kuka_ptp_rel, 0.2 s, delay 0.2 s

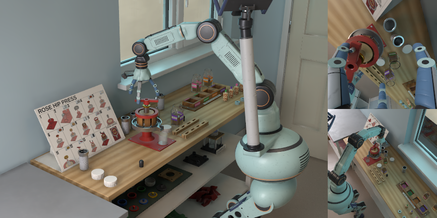R joints -18 30 76 -3 66 83, 534 170 213, -1 -1 -100, 44 -90 0, 142, tips 0 -83 146, 71 41 147, -71 41 147. Torso joints 240. Base. Camera -818 1816 1041, 55 -74 -39, -80 -60 1

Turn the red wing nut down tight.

PTP_REL {A1 2.85, A2 -3.16, A3 5.60, A4 0.43, A5 -2.56, A6 -2.89}
SET_thumb({thumb_x 0.0, thumb_y 1.1, thumb_z 0.3})
